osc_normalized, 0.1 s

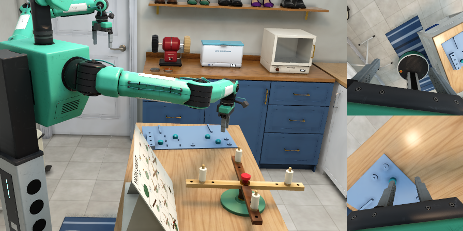R 641 -509 123, -1 1 -100, -98 -21 1, 43. L 568 251 431, 0 0 -100, 0 -100 0, 110. Base. Camera -814 -1265 818, 75 55 -37, 60 -80 4

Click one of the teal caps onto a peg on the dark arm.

[0.077, 0.097, -0.046, 0.000, 0.000, 0.000, 0.21, 0.000, 0.000, 0.000, 0.000, 0.000, 0.000, -1.00, 0.000, 0.000, 0.000]
